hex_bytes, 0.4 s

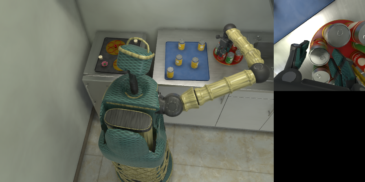R 566 1502 1327, 0 100 0, 81 0 59, 66. Base. Camera 1602, -6 83 55, 100 8 0

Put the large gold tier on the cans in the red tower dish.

8CF7565218008008006A2800800800
